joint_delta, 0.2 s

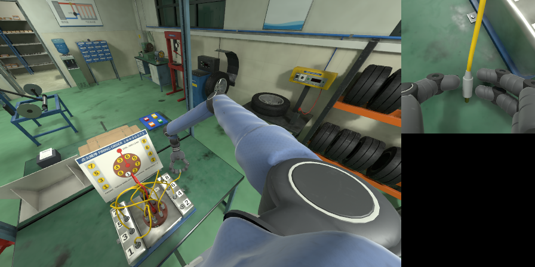R joints 81 35 -124 71 -65 31 62, 699 -335 822, -45 20 -87, 44 90 -2, 25, tips 0 -24 159, 15 23 160, -15 23 160. Torso joints 906. Base. Head -40 39. Camera 124 -62 1732, 59 -49 -64, -64 -77 0

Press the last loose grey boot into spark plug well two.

R500500500501500500500492t500505500i500495500m500496500 B500500500 E500500
